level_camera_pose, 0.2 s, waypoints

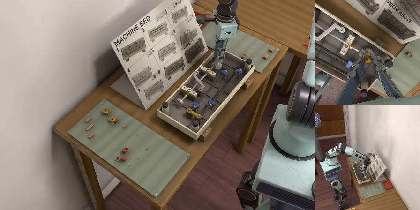R 224 992 995, 0 100 0, -19 0 98, 20. Base. Camera 1093, -1 79 61, 100 1 0
R556748499500600500481500598020 B500500500

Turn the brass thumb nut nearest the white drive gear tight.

R556748499500600500528500596000
